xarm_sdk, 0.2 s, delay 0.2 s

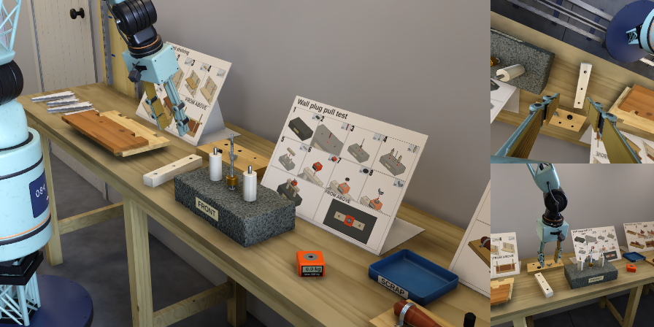R 566 -47 180, 19 27 -94, -82 57 -1, 68. Base. Camera 877 -1684 766, -6 92 -39, 100 7 1
arm.set_servo_cartesian([565.8, -47.5, 180.4, -179.6, 19.3, -124.7])
arm.set_gripper_position(329)
base.move(0.0, 0.0, 0.0)

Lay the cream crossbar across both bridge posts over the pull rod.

arm.set_servo_cartesian([556.6, -5.0, 131.6, -180.1, 7.0, -124.9])
base.move(-0.1, 0.0, 0.0)
